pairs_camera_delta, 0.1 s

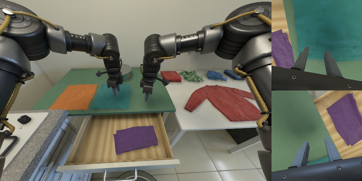R 70 38 543, 0 75 66, -22 64 -73, 38. L -119 8 581, -1 75 66, 21 -64 74, 38. Base. Head -1 41. Camera 1319, 0 -75 -66

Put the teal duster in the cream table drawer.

R: position x=-3 y=-1 z=+0 rotation rx=+0.0 ry=+0.1 rz=-0.2 | L: position x=-3 y=+0 z=+0 rotation rx=+0.0 ry=+0.1 rz=-0.2 | base forward=+0 left=+0 turn_left=+4.8
